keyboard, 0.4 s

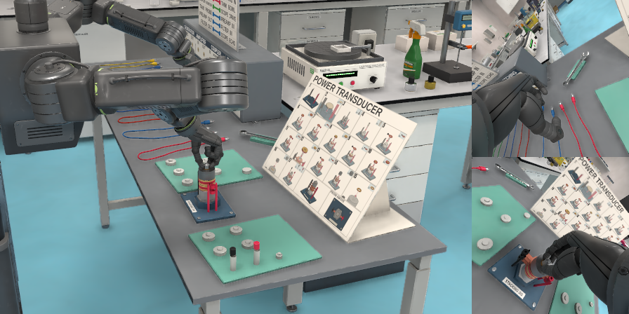R -63 632 1355, -1 100 0, 89 1 45, 9, tips 12 29 104, 20 50 105, 5 51 105, -8 34 49, -18 33 44. L -94 571 1740, 0 100 0, -75 0 -66, 32, tips 12 -9 91, 13 -70 91, 6 -37 62, -8 -34 55, -18 -33 50. Base. Camera 753, 1 41 91, 100 -2 0

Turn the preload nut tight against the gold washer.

R> d4 s1 e46 l1 x9 ring -1 1 -1 little 0 0 -1 L> w1
